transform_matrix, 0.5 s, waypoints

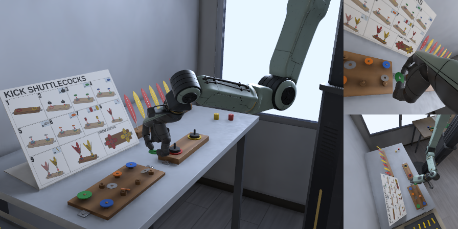R 207 489 907, 0 0 -100, 100 1 0, 16, tips 23 31 129, 24 80 131, 8 53 78, -13 49 71. Base. Camera -632 945 1344, 81 -49 -31, -52 -85 1
matrix: -0.014 1.000 -0.003 0.207 1.000 0.014 0.003 0.489 0.003 -0.003 -1.000 0.907; gripper: 0.016; thumb: 0.023 0.031 0.129; index: 0.024 0.080 0.131; middle: 0.008 0.053 0.078; ring: -0.013 0.049 0.071
base: 0.000 0.000 0.000

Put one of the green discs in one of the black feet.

matrix: -0.073 0.997 -0.004 0.261 0.997 0.073 0.001 0.397 0.001 -0.004 -1.000 0.928; gripper: 0.002; thumb: 0.023 0.032 0.128; index: 0.024 0.076 0.129; ring: -0.013 0.050 0.070
